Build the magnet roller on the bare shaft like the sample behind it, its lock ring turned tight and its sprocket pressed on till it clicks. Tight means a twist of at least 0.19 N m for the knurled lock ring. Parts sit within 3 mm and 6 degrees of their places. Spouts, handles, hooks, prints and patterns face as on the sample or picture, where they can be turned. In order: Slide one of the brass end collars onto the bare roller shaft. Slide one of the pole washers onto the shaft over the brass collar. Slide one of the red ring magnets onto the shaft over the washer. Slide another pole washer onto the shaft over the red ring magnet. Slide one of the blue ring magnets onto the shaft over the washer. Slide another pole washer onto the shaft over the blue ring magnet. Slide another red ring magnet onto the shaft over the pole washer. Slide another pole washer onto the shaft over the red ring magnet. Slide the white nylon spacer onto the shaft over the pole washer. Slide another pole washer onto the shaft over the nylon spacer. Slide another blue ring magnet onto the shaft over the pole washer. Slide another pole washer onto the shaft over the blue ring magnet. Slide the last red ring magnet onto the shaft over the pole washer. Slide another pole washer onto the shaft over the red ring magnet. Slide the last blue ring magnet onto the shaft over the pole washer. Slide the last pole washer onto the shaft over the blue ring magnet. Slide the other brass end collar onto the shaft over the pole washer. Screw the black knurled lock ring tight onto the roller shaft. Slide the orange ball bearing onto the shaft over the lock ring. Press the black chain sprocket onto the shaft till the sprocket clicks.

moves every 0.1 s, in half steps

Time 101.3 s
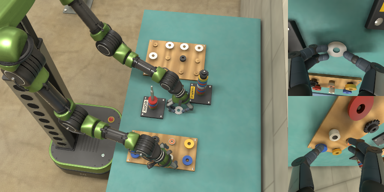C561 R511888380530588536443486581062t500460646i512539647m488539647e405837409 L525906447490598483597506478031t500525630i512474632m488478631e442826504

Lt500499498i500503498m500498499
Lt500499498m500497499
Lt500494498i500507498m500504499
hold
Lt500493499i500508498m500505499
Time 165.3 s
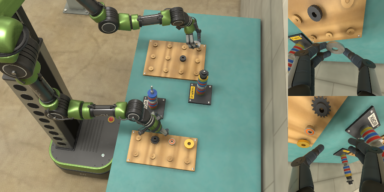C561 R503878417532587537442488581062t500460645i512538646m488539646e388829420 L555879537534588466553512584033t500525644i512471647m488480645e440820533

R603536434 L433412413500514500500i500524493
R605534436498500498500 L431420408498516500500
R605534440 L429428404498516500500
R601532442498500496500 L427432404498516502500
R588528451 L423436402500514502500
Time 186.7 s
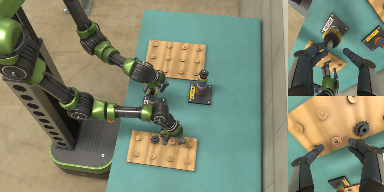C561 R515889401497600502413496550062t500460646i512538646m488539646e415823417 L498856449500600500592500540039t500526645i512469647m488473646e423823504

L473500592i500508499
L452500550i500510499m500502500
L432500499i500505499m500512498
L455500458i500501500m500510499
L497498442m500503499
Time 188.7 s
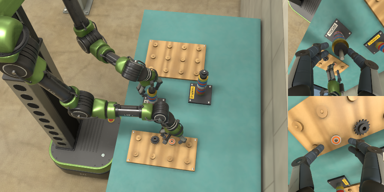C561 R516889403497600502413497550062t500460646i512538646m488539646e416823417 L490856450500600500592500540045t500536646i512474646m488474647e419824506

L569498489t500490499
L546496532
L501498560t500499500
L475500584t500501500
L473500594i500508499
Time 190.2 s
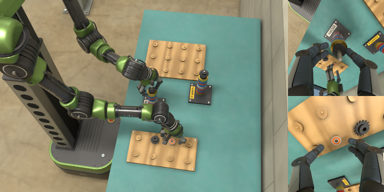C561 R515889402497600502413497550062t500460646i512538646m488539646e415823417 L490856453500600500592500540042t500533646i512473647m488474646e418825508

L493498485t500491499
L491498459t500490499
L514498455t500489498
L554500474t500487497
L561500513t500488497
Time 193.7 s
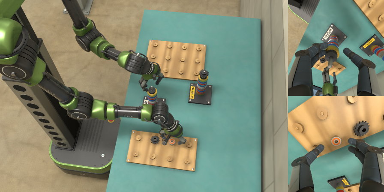C561 R515889402497600502413497550062t500460646i512538646m488539646e415823417 L491856460500600500592500540039t500528646i512473647m488469647e416826512

L478500450m500505499
L518500455i500498500m500501500
L536500477
L531500490
Lt500497499
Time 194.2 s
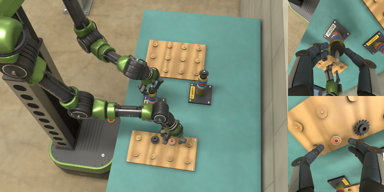C561 R515889402497600502413497550062t500460646i512538646m488539646e416823417 L492857454500600500592500540039t500529646i512473647m488473647e419825507

hold
hold
hold
hold
Lt500496501i500505500m500505500
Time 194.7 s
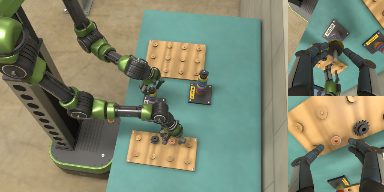C561 R515889402497600502413497550062t500460646i512538646m488539646e416823417 L493857454500600500592500540037t500528645i512473647m488473647e419825507

hold
Lt500496501i500505500m500506500
Lt500494500i500502500m500501500
Lt500493497i500506498m500506498
Lt500478491i500517494m500517494
Lt500467482i500527488m500528488
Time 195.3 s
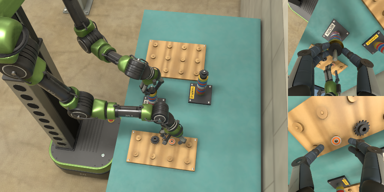C561 R515889402497600502413497550062t500460646i512538646m488539646e416823417 L493857454500600500592500540028t500522645i512477646m488477647e419825507

Lt500464480i500530487m500531487
L498498502500508500500
L498496502500524500500t500466481m500531487
L498496502500540498500
L498498502500548498500
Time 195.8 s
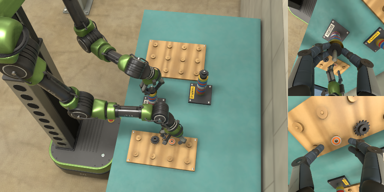C561 R515889402497600502413497550062t500460646i512538646m488539646e415823417 L493857454499600500596500529026t500521644i512478646m488478646e418825509

L498496504500550498500
L498498506500550500500
L497498508500550500500
L497498508500550500500
L497498508500542498500
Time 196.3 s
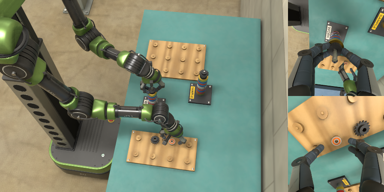C561 R515889402497600502413496550062t500460646i512538646m488539646e415823417 L493857453499600500600501494025t500521644i512478646m488480646e416826513

hold
Li500530487m500528488
L499498510
hold
hold
R498520504t500505500i500495500m500492500
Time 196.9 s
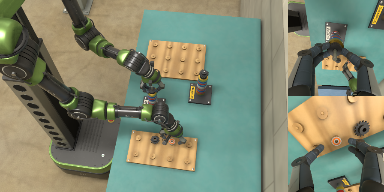C561 R515889402497600502413496550062t500460646i512538646m488539646e415823417 L493857453500600499599500485025t500521644i512478646m488480646e415827514

R498542506m500490500
R498550506t500505500m500495500
R500540504t500505500i500495500m500495500
R500524504t500505500i500495500
Rt500501500i500499500m500499500
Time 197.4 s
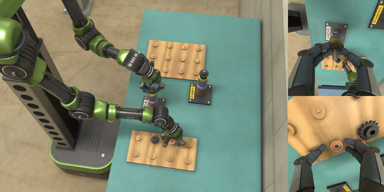C561 R515898402497600502413496550047t500467646i512532646m488531646e417822417 L493857453500600499599500485025t500521644i512478646m488480646e415827514

Rt500505499i500497500m500496500
Rt500502500m500499500
Rt500507498i500495499m500496499
Rt500500501i500499500m500501500
R498496502t500499500m500501500
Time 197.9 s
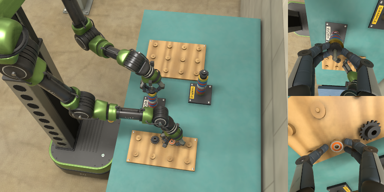C561 R515898402497600502413497550039t500472645i512528646m488528646e417822417 L493857453500600499599500485025t500521644i512478646m488480646e415827514

Rt500506501i500493501m500493501 Lt500482493i500516495m500515495
Rt500512500i500489500m500489500 L499496510t500501500i500501500m500501500
Rt500512500i500488500m500488500 Lt500501500i500499500m500499500
Rt500505500i500495500m500495500 L499494510t500502500i500497500m500498500
Rt500507497i500495498m500495498 L499484510t500503500i500496500m500497500
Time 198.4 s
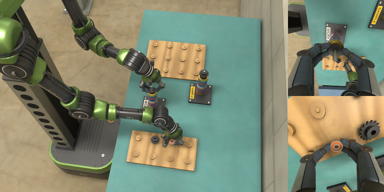C561 R515898402497600502413497550024t500479646i512520647m488520647e417822417 L493856454500600500599500483031t500524645i512476646m488475647e415827514

Rt500517492i500488495m500488495 L501468514t500504500i500496500m500496499
Rt500525487i500481492m500481492 L504452528500498500500t500505500m500496499
Ri500481492m500481492 L506444555500492500500i500498500
R498490502t500523489i500479492m500479492 L510450583500486500500t500502501m500499500
R498478504 L512466603500478500500
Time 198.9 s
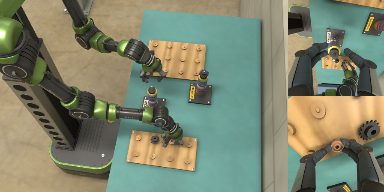C561 R515898402497600502413496550020t500483644i512520646m488520646e417822417 L494848462500600500599500487040t500529645i512472647m488471646e415827516

R498458506500498500500t500522490 L513486615500474500500
R495440510 L513500619502472500500
R491420517 L511512619502472500500
R486400529500496500500 L511518617502472500500
R479386542 L509524615500472500500
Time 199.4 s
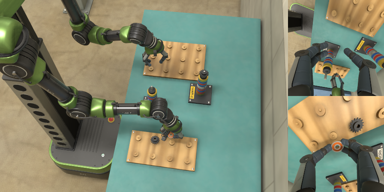C561 R514881406498600502412497548020t500483644i512520646m488520646e414823418 L498848490500600500600500509040t500529646i512472647m488472646e410828523

R474382556500496500500 L509528613500474500500
R469386568500496502500 L508530601502476500500
R466392578500496502500 L505530585502478500500
R461400585500496502500 L503522560502484498500
R459406593500496502500
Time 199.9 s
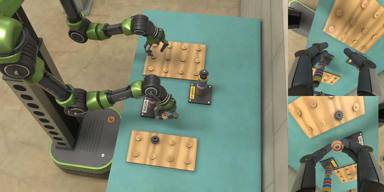C561 R508860420497600501411497546020t500483644i512520646m488520646e410825422 L499854508500600500597500525040t500529646i512472647m488472646e405829527

R456414597500496502500 L499504512
R454422605500496500500
R452436607500496500500
R451450609502494502500 L498498500
R456466599
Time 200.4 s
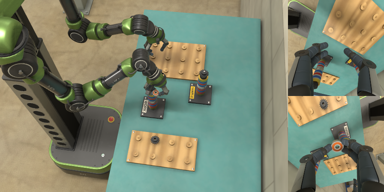C561 R497843444497600501409497542020t500483644i512520646m488520646e408825428 L499854510500600500597500526040t500529646i512472647m488472646e404829528

R463482583
R474494556
R484500529500500500500
hold
R496500502
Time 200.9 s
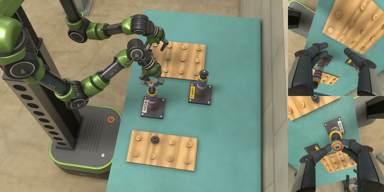C561 R493842454497600501409497542020t500483644i512520646m488520646e407825431 L499854510500600500597500526040t500529646i512472647m488472646e404829528

hold
Rt500521491i500478491m500478491
hold
R498500500
R500512498504500504500
R500524496508500507500
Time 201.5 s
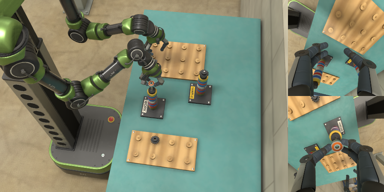C561 R493843454496600502409496542020t500482644i512519646m488519646e407825431 L499854510500600500597500526040t500529646i512472647m488472646e404829528

R500528496508500507500
R498526496
R498526498
R498528500
R498526500
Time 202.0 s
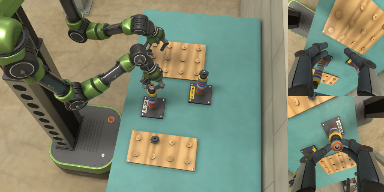C561 R493848453493600505409492541020t500482644i512519646m488519646e406825430 L499854510500600500597500526040t500529646i512472647m488472646e404829528

R498522500
R498514500
R498508500
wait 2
R498502500t500511496i500489496m500489496
R498498500t500501500i500500501m500499500
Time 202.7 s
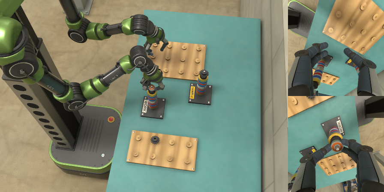C561 R493851453493600505409492542020t500482644i512519646m488519646e406825430 L499854510500600500597500526040t500529646i512472647m488472646e404829528

R498490500t500499500i500501500m500501500
R498482500t500498500i500502500m500502500
R498482500t500498500m500502500
Ri500501499
hold
